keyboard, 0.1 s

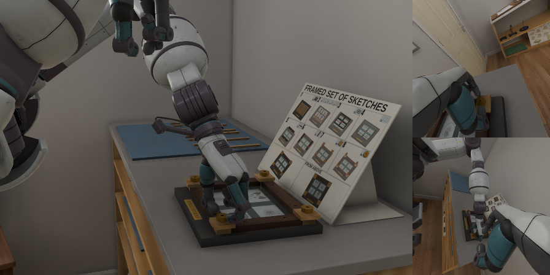R -96 44 681, 0 100 0, 38 0 93, 16, tips 24 32 133, 26 84 135, 8 55 93. L 37 380 851, 1 100 -1, -64 1 77, 16, tips 24 -32 133, 25 -84 135, 9 -54 92. Base. Camera 427, 0 24 97, 100 0 0

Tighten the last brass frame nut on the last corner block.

L> a1 f1 q4 x1
